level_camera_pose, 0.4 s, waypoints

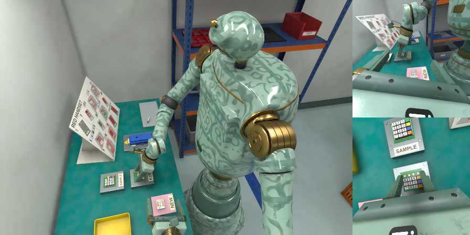R -166 906 592, -47 88 -10, -21 0 98, 46. L -33 804 401, -23 16 96, 92 36 16, 110. Base. Camera 1748, 1 67 74, 100 -2 0
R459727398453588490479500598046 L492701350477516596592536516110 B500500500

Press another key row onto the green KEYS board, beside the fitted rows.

R458727398454588489479501598061
